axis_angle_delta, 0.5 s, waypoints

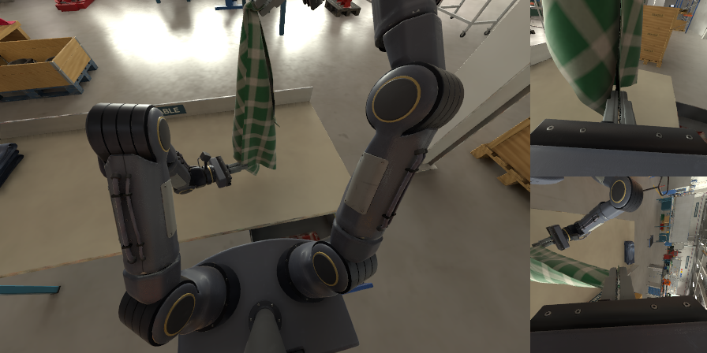R 469 -98 1467, -8 86 -50, -4 50 87, 3. L 455 -15 1012, 28 -93 -24, -96 -29 -1, 2. Base. Head -12 57. Camera 41 -15 1569, 53 -11 -84, -20 -98 0

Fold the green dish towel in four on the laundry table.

right position: 0.0 0.0 -0.1; rotation: -0.11 0.05 -0.99 6.3; gripper: 0.6
left position: 1.6 0.3 0.2; rotation: 0.45 -0.60 0.66 3.8; gripper: 0.0
